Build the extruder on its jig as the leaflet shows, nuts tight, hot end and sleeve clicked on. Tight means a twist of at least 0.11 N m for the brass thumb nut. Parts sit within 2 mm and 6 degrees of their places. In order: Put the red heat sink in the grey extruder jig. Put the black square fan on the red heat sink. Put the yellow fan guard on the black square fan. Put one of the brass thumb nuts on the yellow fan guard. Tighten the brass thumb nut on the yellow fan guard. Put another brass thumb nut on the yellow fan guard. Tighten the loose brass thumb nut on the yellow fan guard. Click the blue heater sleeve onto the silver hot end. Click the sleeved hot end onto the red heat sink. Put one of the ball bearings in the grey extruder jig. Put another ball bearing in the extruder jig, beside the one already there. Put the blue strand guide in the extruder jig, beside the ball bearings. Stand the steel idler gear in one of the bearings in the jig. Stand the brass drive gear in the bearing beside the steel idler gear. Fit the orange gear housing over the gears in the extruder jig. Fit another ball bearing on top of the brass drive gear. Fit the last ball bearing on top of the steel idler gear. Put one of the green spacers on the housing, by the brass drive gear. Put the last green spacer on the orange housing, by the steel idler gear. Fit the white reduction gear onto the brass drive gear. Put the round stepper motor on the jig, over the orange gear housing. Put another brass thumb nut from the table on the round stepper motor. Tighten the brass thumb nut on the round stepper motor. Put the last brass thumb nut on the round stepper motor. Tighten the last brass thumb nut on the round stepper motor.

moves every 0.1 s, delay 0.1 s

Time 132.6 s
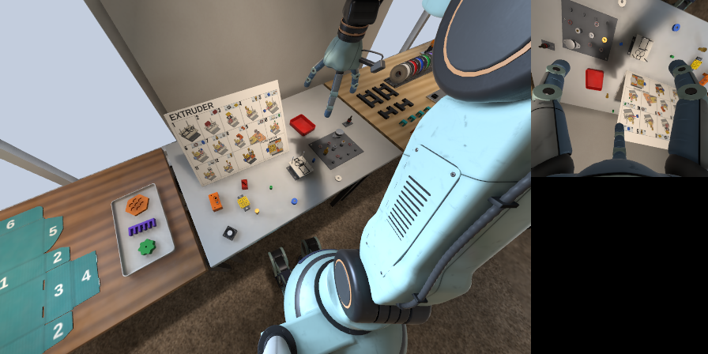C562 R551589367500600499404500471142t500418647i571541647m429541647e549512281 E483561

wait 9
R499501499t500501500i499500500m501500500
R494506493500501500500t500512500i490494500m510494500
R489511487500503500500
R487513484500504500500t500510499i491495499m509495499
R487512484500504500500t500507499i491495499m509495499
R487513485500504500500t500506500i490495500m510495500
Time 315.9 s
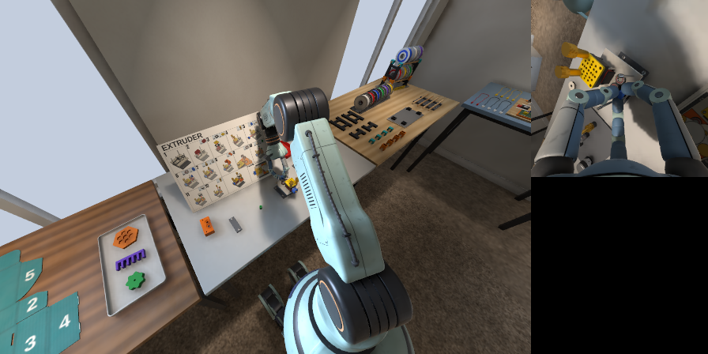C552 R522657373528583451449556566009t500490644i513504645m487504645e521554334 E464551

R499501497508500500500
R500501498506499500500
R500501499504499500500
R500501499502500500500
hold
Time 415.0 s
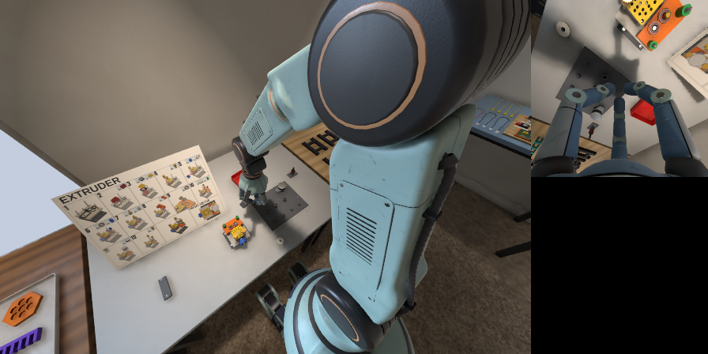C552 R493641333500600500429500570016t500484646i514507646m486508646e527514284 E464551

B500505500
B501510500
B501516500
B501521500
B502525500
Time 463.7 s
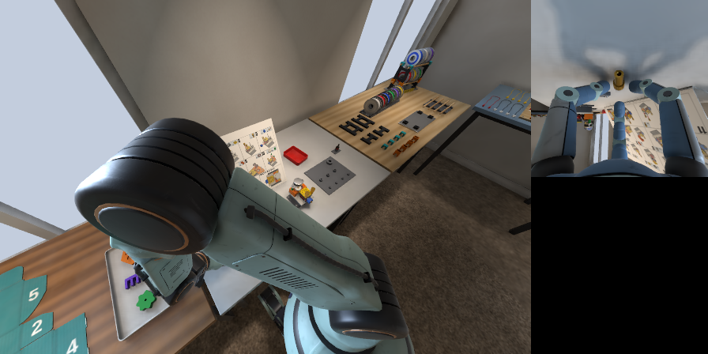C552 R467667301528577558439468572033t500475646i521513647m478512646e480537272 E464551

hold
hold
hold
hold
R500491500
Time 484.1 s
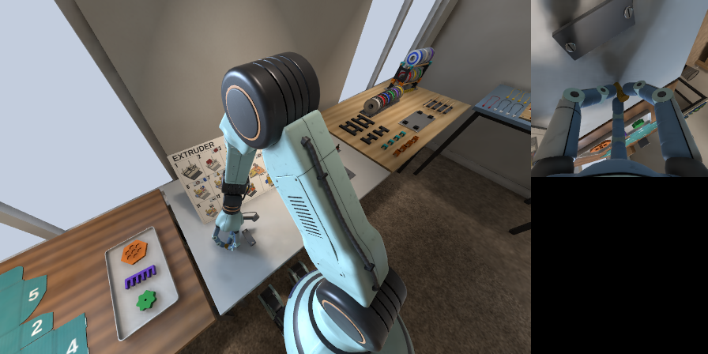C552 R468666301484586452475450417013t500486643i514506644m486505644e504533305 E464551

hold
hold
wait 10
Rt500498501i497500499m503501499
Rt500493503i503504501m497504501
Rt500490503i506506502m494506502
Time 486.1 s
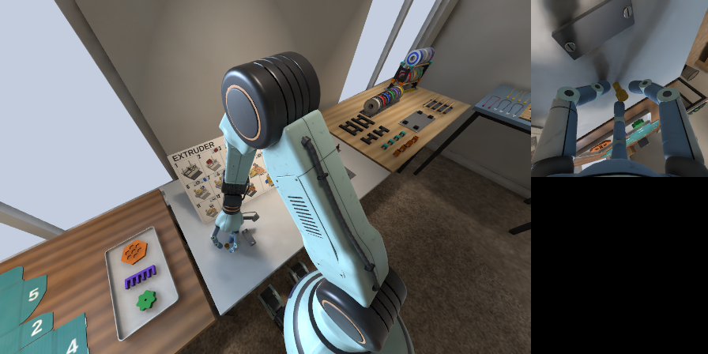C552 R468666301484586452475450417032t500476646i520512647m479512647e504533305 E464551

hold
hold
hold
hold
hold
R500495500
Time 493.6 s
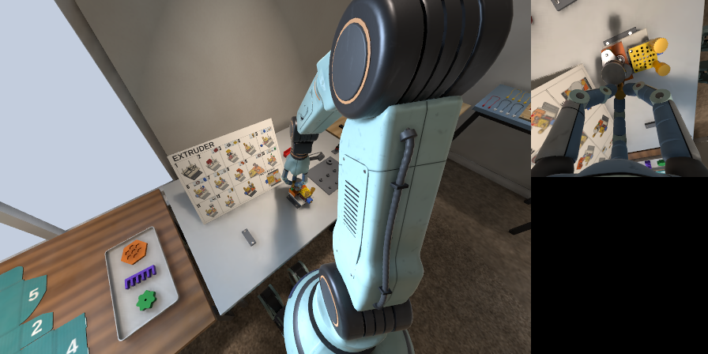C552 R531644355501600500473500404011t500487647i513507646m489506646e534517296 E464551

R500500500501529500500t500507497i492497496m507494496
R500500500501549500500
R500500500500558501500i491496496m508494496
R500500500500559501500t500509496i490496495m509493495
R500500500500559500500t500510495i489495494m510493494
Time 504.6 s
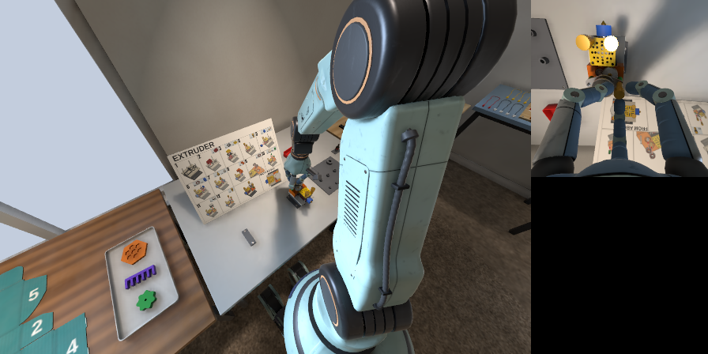C552 R531644355500600500406500466021t500482647i516509647m484509647e534517296 E464551

R500500500500440500500t500506500i495497500m505497500
R500500500500440499500
R500500500500448499500t500506500i495497500m505497500
R499500500500470500500t500501499i495497499m501499499
R500500500500490500500t500505497i495497497m505498497
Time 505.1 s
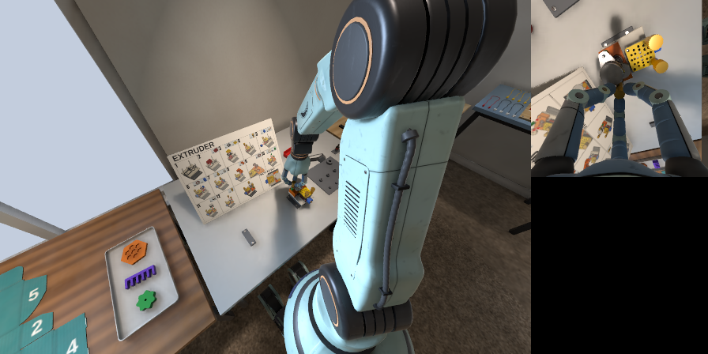C552 R531644355501600500479500402014t500486648i513508648m487507648e534517295 E464551

R500500500t500508496i491495495m509496495
hold
R500499500500507500500
R500499500500528500500i493494495
R500499500500547500500
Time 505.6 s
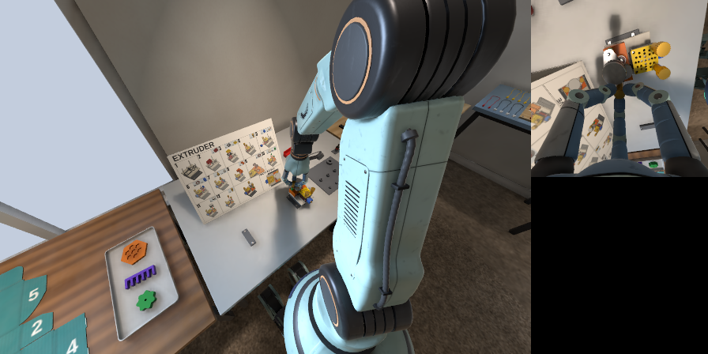C552 R531644355501600500473500404012t500486647i512507647m488507646e534517296 E464551

R500499500500554501500i491494495m509495496
R500499500500555501500t500509496i490494494m509494495
R500499500500556500500t500510495i488493493m510493494
R500499500500556500500
R500499499500556501500
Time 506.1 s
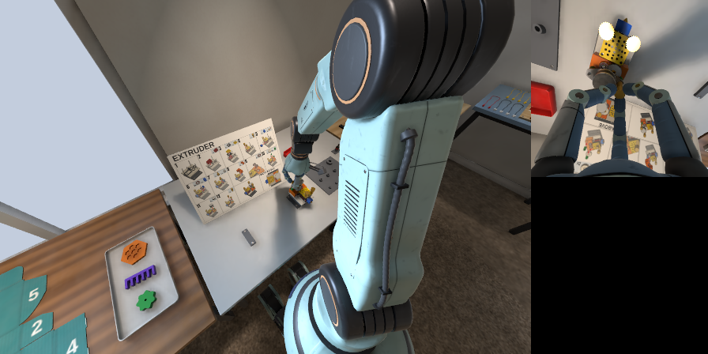C552 R531644355500600499404500471011t500487647i512507647m489507646e534517296 E464551

R500499499501556501500
R500499500500556500500
R499499500500557500500
R499499500500557501500
R500499500501556501500
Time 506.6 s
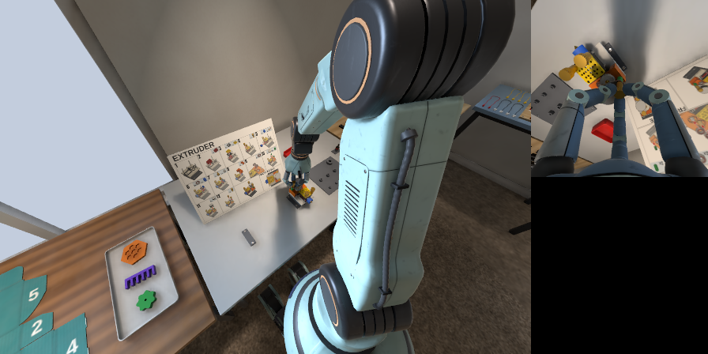C552 R531644355500600500428500569011t500486647i512506646m488507646e534517296 E464551

R500499500500555500500
R499499500500555501500
R500499500500556501500
R500499500501557501500
R499499500501557500500
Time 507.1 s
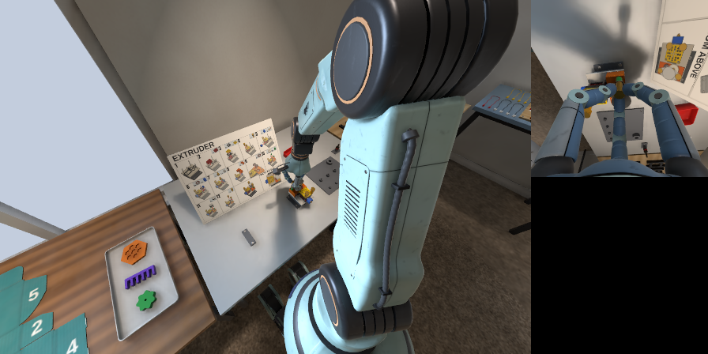C552 R531644355500600500523500597011t500486647i512507646m488507646e534517295 E464551

R499499500500556500500
R500499500500556501500
R500499500500555501500
R500499500501555500500
R500499500501556500500
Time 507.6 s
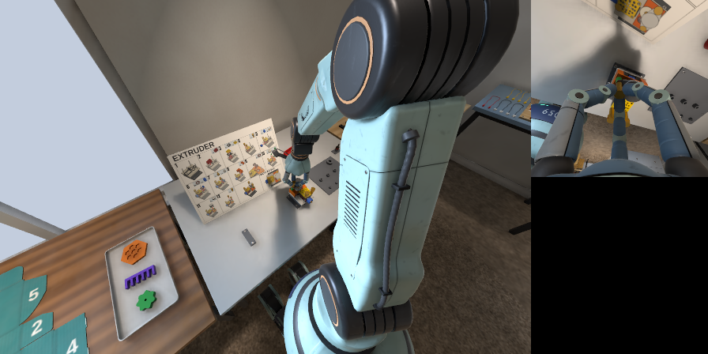C552 R531644355500600501595500530011t500487647i512507646m488507646e534517295 E464551

R499499500500557501500
R500499500500556501500
R500499500500556500500
R500499500501555500500
R500499500501555500500
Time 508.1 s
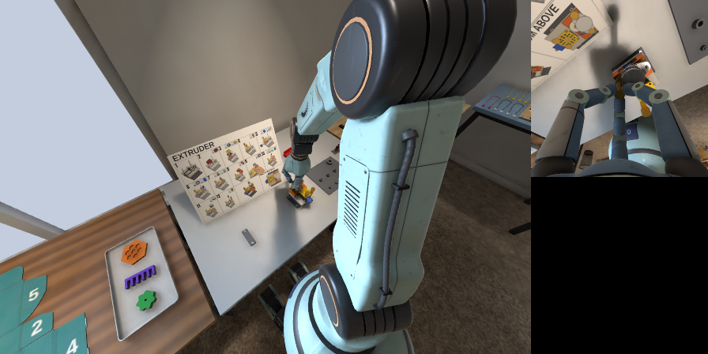C552 R531644355501600500574499433011t500487647i512507646m489507646e534517295 E464551

R500499500500549500500t500506497i493496496m506495496
R500499500500525500500t500501499i498499499m502499499
R500499500500497500500t500499500i501501500m499501500
R500499500500468500500t500497500i503502500m497502500
R500499500500449500500t500497500i503502500m497502500
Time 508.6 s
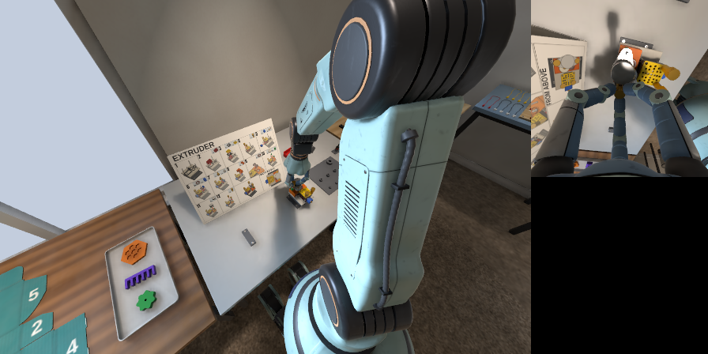C552 R531644355501600500539500408014t500485647i513508647m487508647e534517295 E464551

R500500500500441500500
R500500500500440499500t500498500
R500500500500442499500m499500500
R500500499499441499500
R500500499499441499500
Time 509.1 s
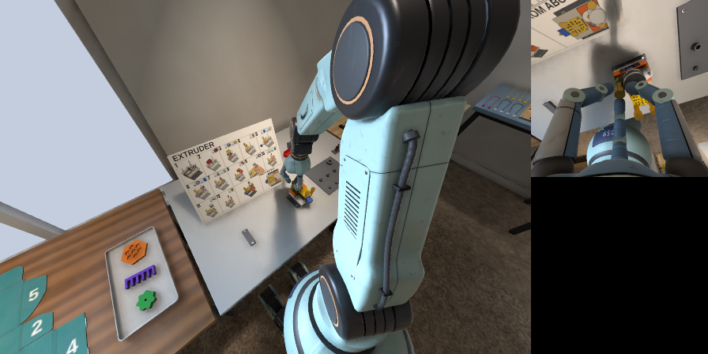C552 R531643355501600501600499492021t500482647i516509647m485509647e534517295 E464551

R500500500500440500500
R500500500500440500500
R500500500499441500500
R500500500499441499500
R501500500500441499500
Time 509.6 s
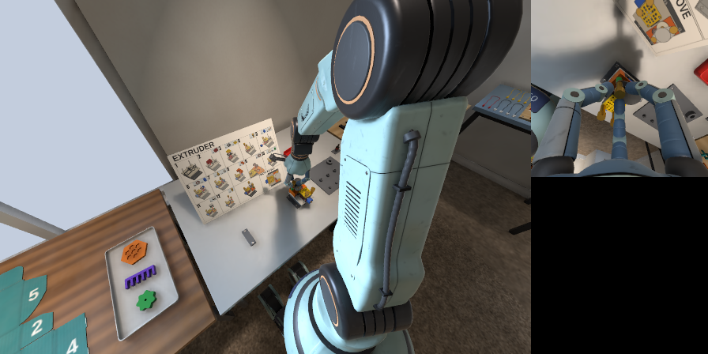C552 R531643355500600501552500586021t500482647i516509647m484509647e534517295 E464551

R500500500500440500500
R500500500500440500500
R500500500500440499500
R500500500500440499500
R500500500499440499500
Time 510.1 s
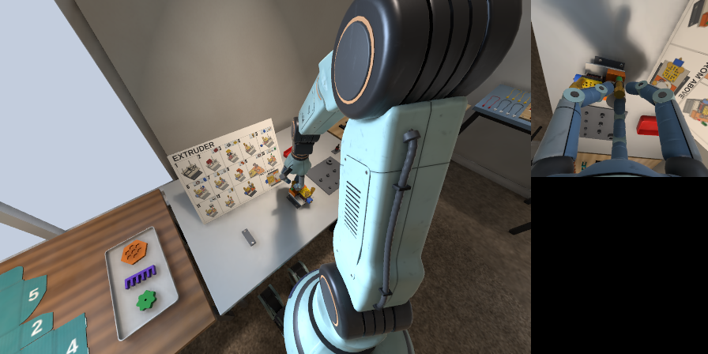C552 R531643355500600501445499584021t500482647i516509647m484509647e534517295 E464551

R500500501499441499500
R500500501500441500500
R500500500500440500500
R500500500500440499500
R500500500500440499500
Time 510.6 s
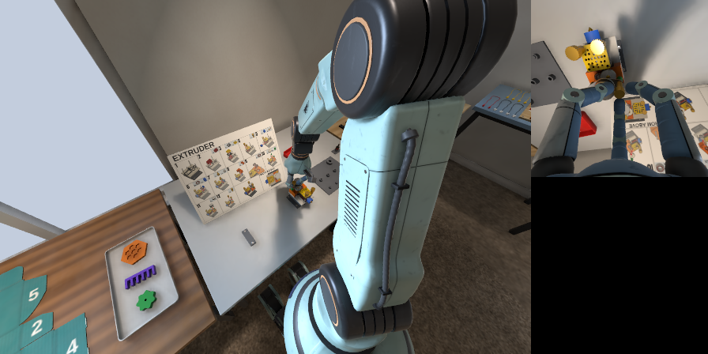C552 R531644355500600500401500488021t500482647i516509647m484509647e534517296 E464551

R500500500500441500500
R500500500500441500500t500505500i495497500m504498500
R500500500500440499500
R500500500500448499500t500505500i495497500m504497500
R500500500500470500500t500501500i499499500m505497500
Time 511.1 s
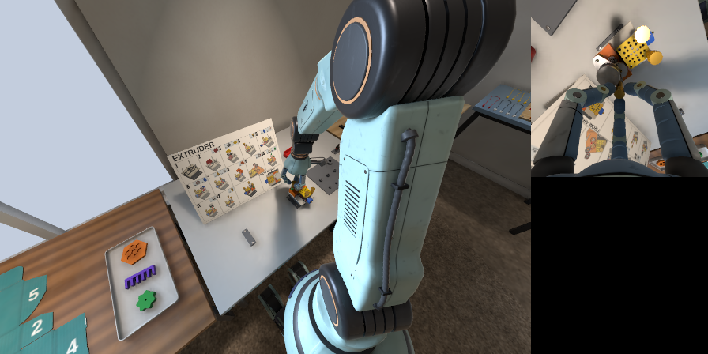C552 R531644355501600500465500406015t500485647i513508647m487508647e534517296 E464551

R500500500500490500500t500504498i495496497m504498498
Rt500507496i491494494m508496495
hold
R500500500500508500500m508497496
R500499500500530500500i493495496
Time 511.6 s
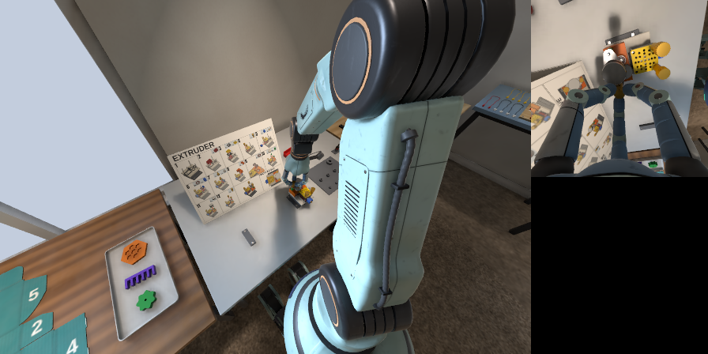C552 R531644355501600500480500402012t500486646i512507647m488506646e534517296 E464551

R500499500500550500500
R500499500501559501500t500507497i491494496m508496496
R500499500501560501500t500508497i490494495m509495495
R500499500500561501500t500509496i488493494m510494494
R500499500500560501500
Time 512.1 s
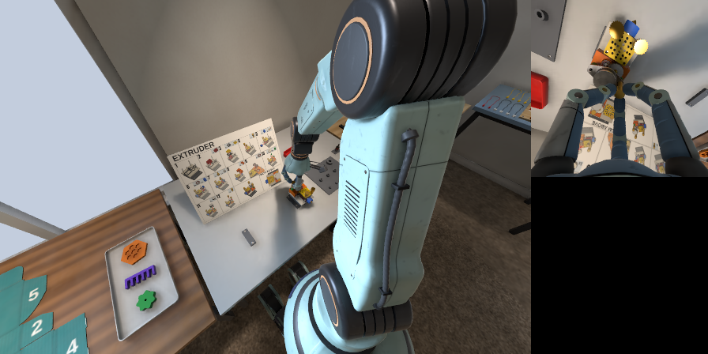C552 R531644355500600500413500450012t500486647i512507647m488507646e534517295 E464551

R500499500500559500500
R500499500500560500500
R500499500500559501500
R500499500500559501500
R500499500500561501500
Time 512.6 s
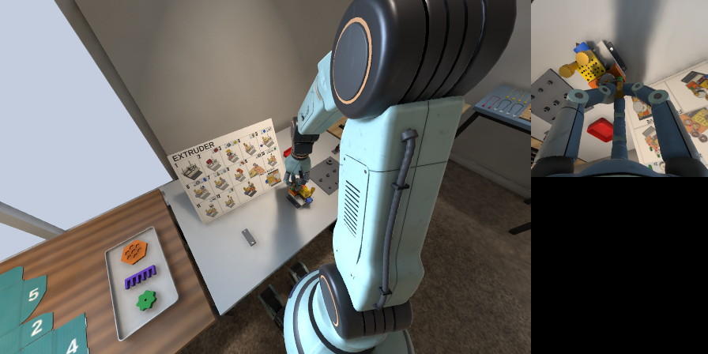C552 R531644355500600500424500564011t500486647i512507647m488507646e534517296 E464551

R499499500500560500500
R500499500501560500500
R500499500501560500500
R500499500500560501500
R500499500500560501500
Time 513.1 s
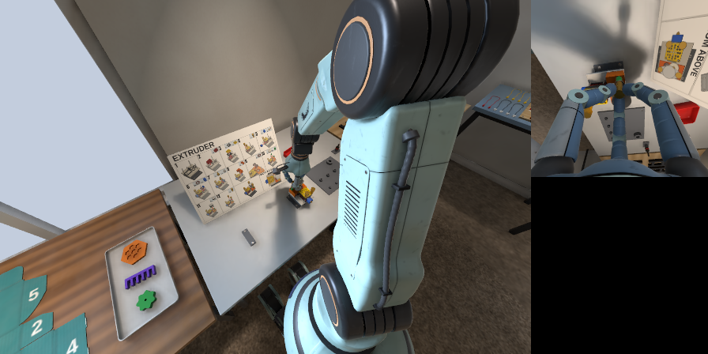C552 R531644355500600501525499597011t500486647i511507647m488507646e534517295 E464551

R500499500501560501500
R499499500501560500500
R500499500500560500500
R500499500500561501500
R500499500500560501500
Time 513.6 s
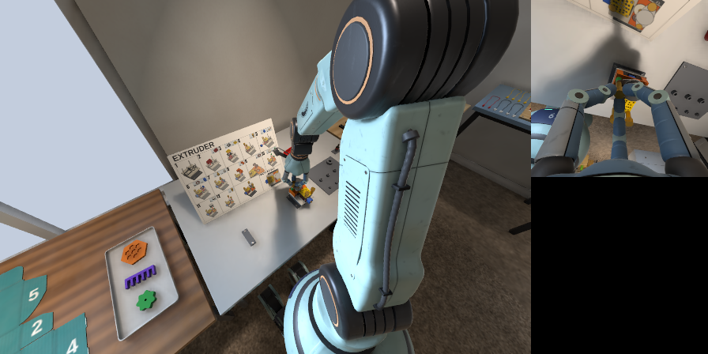C552 R531644355501600501598499519011t500486647i511507647m488507646e534517295 E464551

R500499500500560500500
R500499500500559500500
R500499500501559500500
R500499500501561500500
R500499500500552501500t500506498i493495496m507497497
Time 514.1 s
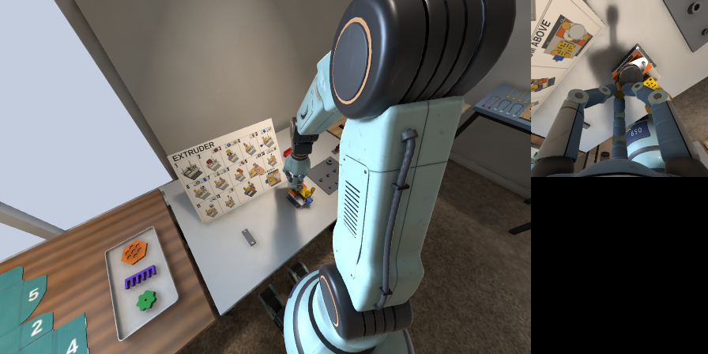C552 R531644355501600500560500420011t500486647i512507647m488507646e534517295 E464551

Rt500501499i498499499m502499499
R500499500500498500500t500498500i501501500m499501500
R499499500500469499500t500496500i503502500m497502500
R500500500500449499500i503502500m497502500
R500500500500441500500
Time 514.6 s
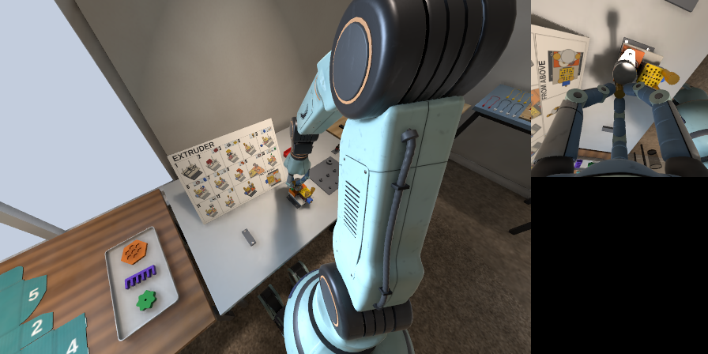C552 R531644355501600500557499418017t500483647i514509647m486508647e534517295 E464551

R500500500500440500500i502501500
R500500500500442499500
R500500499500441499500
R500500499499441500500
R500500500499441500500
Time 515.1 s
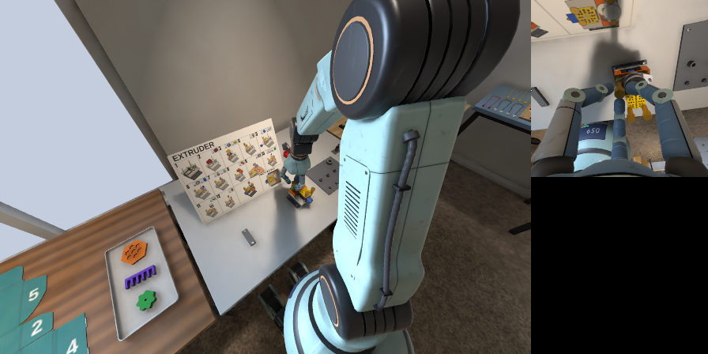C552 R531643355501600501599499515021t500482647i516510647m484509647e534517295 E464551

R500500500500440499500
R500500500500440499500
R500500500499441500500t500499500
R501501500499440500500
R501500500500440500500
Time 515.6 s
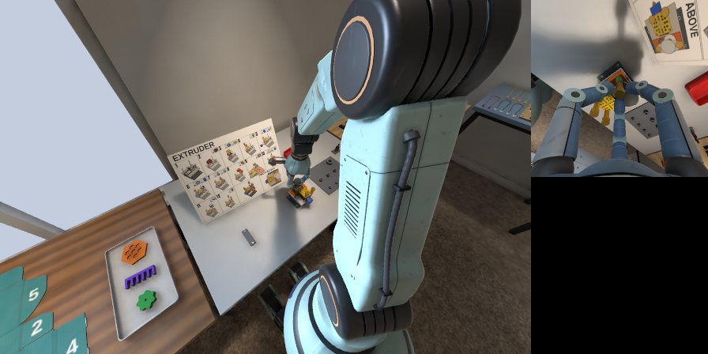C552 R531644355500600500531500595021t500482647i516510647m484509647e534517295 E464551

R500500500500440499500
R499500500500441499500
R500500500500442499500
R500500500500441500500
R500500500499440500500
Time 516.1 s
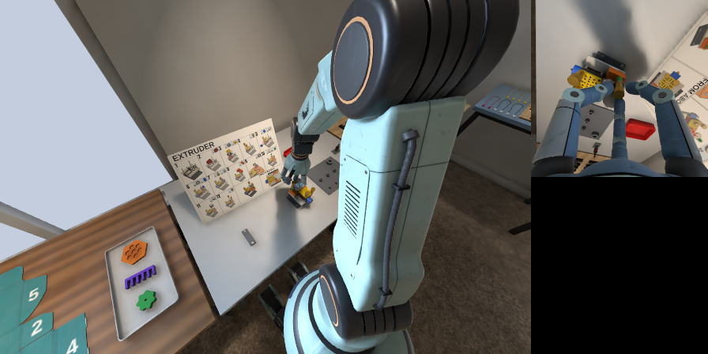C552 R531644355500600500437500578022t500481647i516510647m484509647e534517295 E464551

R500500501500440499500
R500500501500441499500
R500500500500440499500
R500500500500440499500
R500500500500441500500
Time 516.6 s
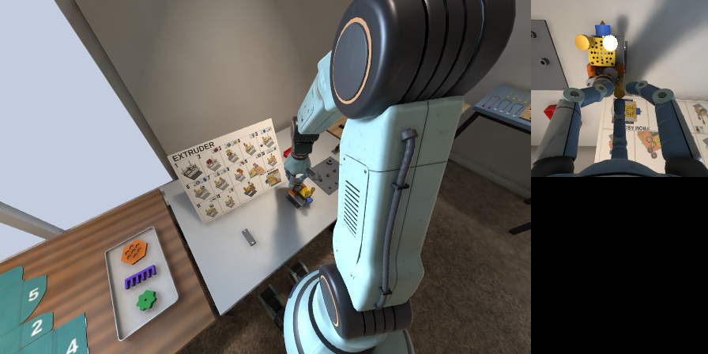C552 R531644355500600500406500466022t500481647i516510647m484509647e534517296 E464551

R500500500500441500500t500506500i495496500m505497500
R500500500500441499500
R500500500500448499500t500506500i494496500m505497500
R500500500500470500500t500502499i498499499m501499499
R500500500500490500500t500505497i494496496m506498497
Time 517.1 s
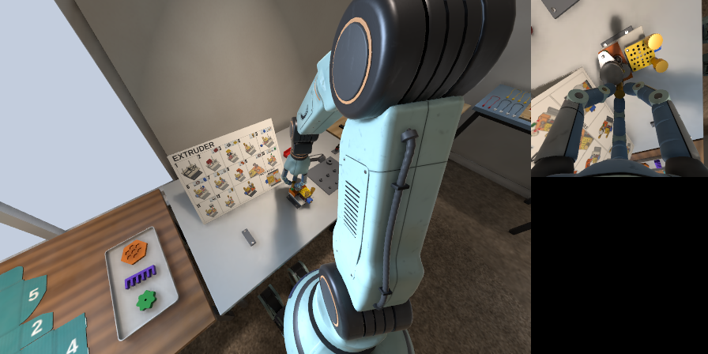C552 R531644355501600500478500402014t500486648i513508648m487507648e534517296 E464551

Rt500508496i490493494m510496495
Rt500510495i488492492m513494493
Rt500513494i484490490m516492491
Rt500519489i476485483m524487484
R500499500500507500500t500521488i474484481m526486481
R500499500500528500500
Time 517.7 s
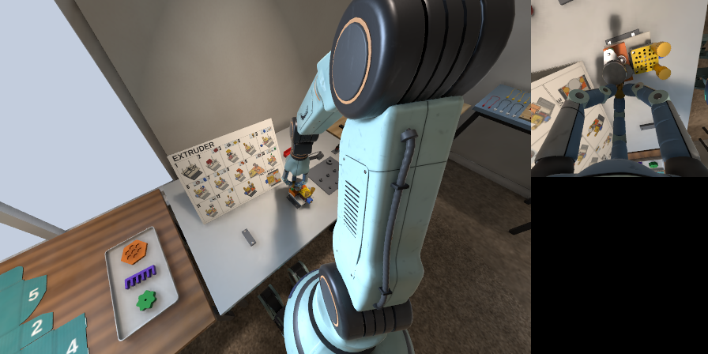C552 R531644355501600500477500403010t500487646i511507647m489506646e534517296 E464551

R500499500500547500500
R500499500500555501500
R500499500500555501500
R500499500500556500500
R500499500500557500500
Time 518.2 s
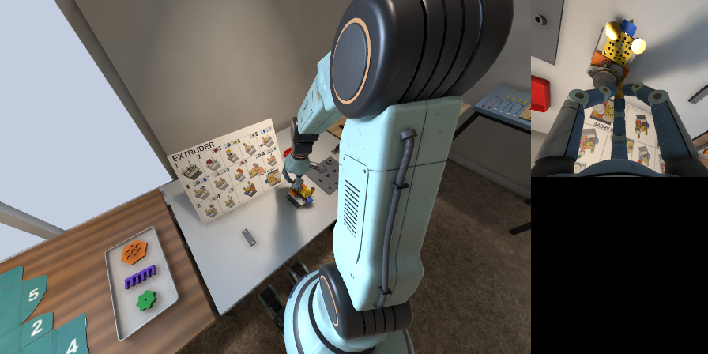C552 R531644355500600499407500463010t500487646i511507647m489506646e534517296 E464551

R500499500501556501500
R500499500501555501500
R499498500500556500500
R499499500500556500500
R500499500500555501500
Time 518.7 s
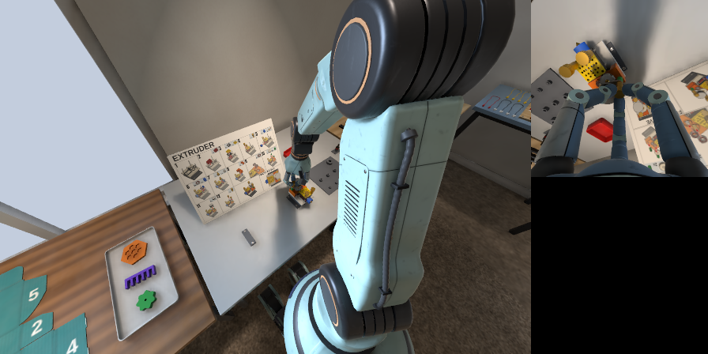C552 R531644355500600500421500562010t500487646i511507647m489506646e534517296 E464551

R500498500500552501500
R499499500500540500500
R499499500501529500500
R500498500501524501500
R500498500500523501500
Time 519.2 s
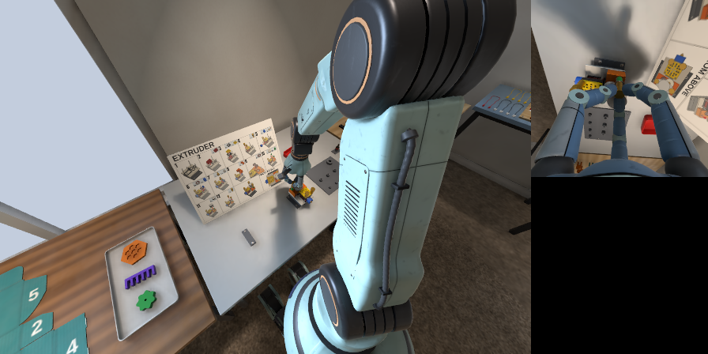C552 R531644355500600501481499598010t500487646i511506647m489506646e534517295 E464551

R499499500500523500500
R499499500500523500500
R499498500500523500500
R500498500500523500500
R500499500501523500500
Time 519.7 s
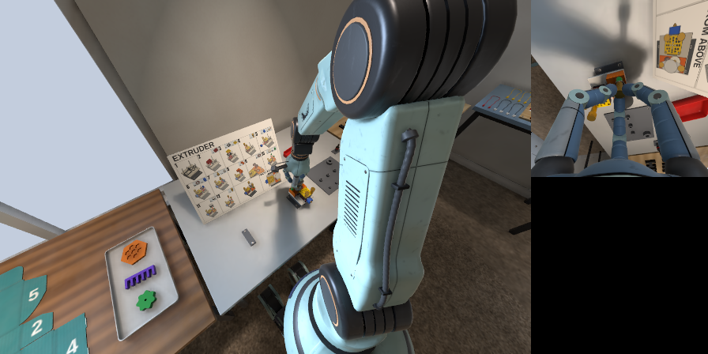C552 R531644355500600500524500597010t500487646i511506647m489507646e534517295 E464551

R499499500501524500500
R499498500500523500500
R499498500500523501500
R499499500500523501500
R500499500500523500500
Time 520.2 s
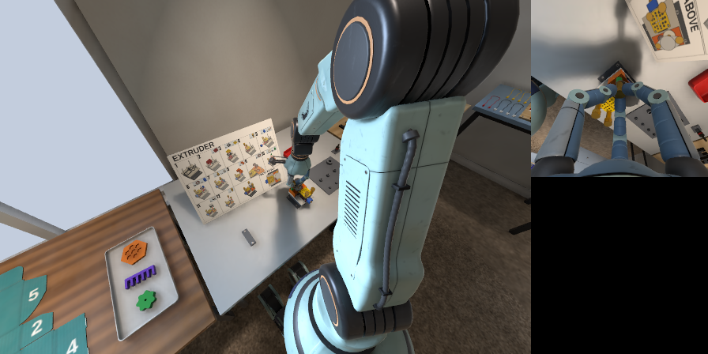C552 R531644355500600501563500578010t500488646i512506647m490507646e534517295 E464551

R499498501500523500500
R499498501500523500500i473487481m523484482
R500499501501523500500
R500499501501523500500t500520488i471489481m522482482
R499498501500523500500
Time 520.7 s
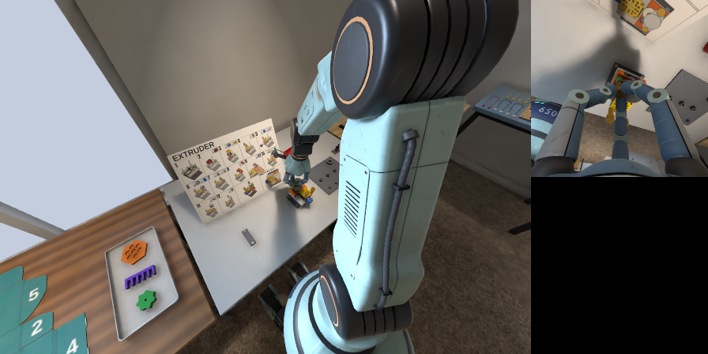C552 R531644355500600501588499548010t500488646i513503647m491509646e534517295 E464551

R499498501500523500500i470491480m521480482
R500498501500523500500
R500498501500523500500i470492480m520478481
R500498501501524500500
R500498501501524500500i469493480m519477482
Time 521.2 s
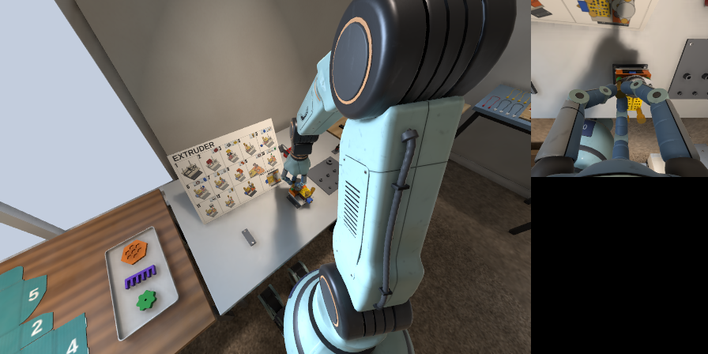C552 R531644355501600501600499503010t500488646i513503647m492510646e534517295 E464551

R500498501500524501500
R500498501500521501500i469494480m518476481
R500498501500516500500
R500498500500510500500t501520488i468495480m518475481
R500498500500508500500
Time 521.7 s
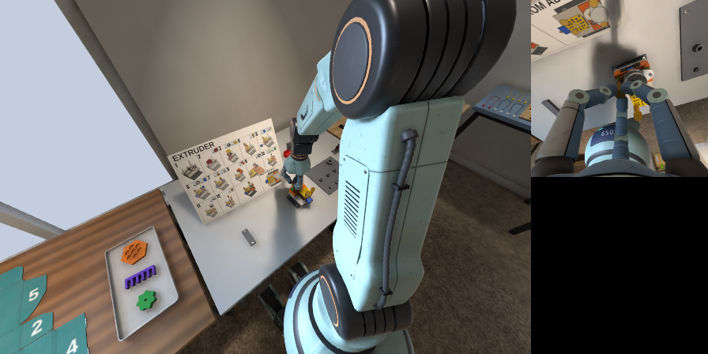C552 R531644355501600500595500470010t500488646i513503646m492510646e534517295 E464551

R500498500500508500500t501520488i468496480m517473481
R500498500500508500500
R500498499500508500500t501520488i469498481m517472480
R500498499500509500500
R500498499500508500500t501520488i469500481m517471480
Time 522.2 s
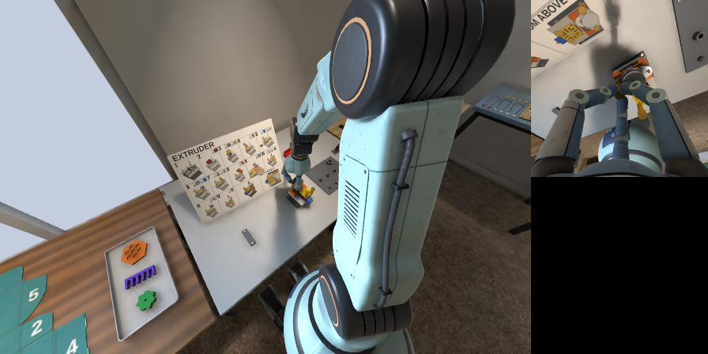C552 R531644355501600500590500456009t500488646i512502646m491510646e534517295 E464551

R500498499500508500500
R500498499500508500500t501520488i469501482m516470480
R500500500500497500500t501520488i469502482m516469480
Rt501520488
Rt501520488i469502482m517469479
